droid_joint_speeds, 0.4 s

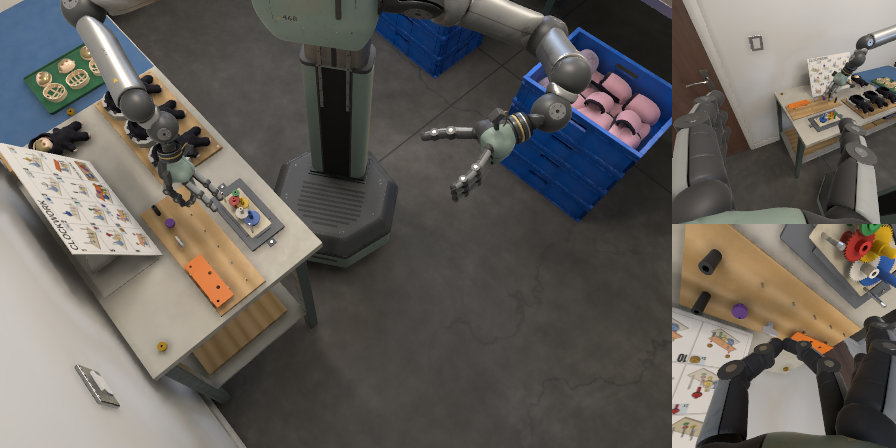R joints 51 70 -74 119 -53 -30 31, 485 -295 934, 38 12 -92, -8 99 9, 0, tips 0 -10 145, 23 90 138, 0 5 147, -23 91 138. L joints -30 59 57 121 -62 39 145, 438 344 1271, 52 -82 -25, -86 -51 -10, 126, tips 0 76 145, 23 -74 147, 0 -74 147, -23 -74 147. Torso joints 857. Base. Camera 1028 262 2175, -41 -10 -91, -21 98 -1

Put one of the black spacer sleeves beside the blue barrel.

[-0.05, 0.11, 0.01, -0.05, 0.11, 0.09, -0.15, 1.00, 0.000, -0.006, 0.000, 0.000, 0.007, -0.002, 0.000, 0.012, 0.002, 0.000, 0.004, -0.005, 0.00, 0.00, 0.00, 0.00, 0.00, 0.00, 0.00, 0.00, 0.000, 0.000, 0.000, 0.000, 0.000, 0.000, 0.000, 0.000, 0.000, 0.000, 0.000, 0.000, 0.000, 0.000, 0.000, 0.000]
